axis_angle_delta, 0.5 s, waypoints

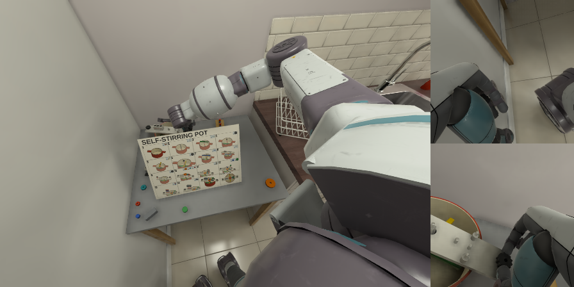R 692 -285 889, 2 -3 -100, 68 -73 4, 9, tips 23 37 133, 27 76 135, 9 56 78. L 80 221 561, -45 -1 -89, -89 0 45, 30, tips 21 -33 153, 30 -83 154, 6 -83 155. Base. Head -36 51. Camera 105 -45 1531, 51 -37 -78, -59 -81 0

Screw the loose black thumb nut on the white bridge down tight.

right position: 0.1 0.2 0.0; rotation: -0.02 -0.04 -1.00 1.5; gripper: 0.0; thumb: 0.5 1.2 -0.5; index: 0.2 -1.0 -0.5; middle: 0.0 0.0 0.0
left position: 0.0 0.0 0.0; gripper: 3.0; thumb: 0.0 0.0 0.0; index: 0.0 -0.1 0.0; middle: 0.0 0.0 0.0
base: 0.0 0.0 0.0
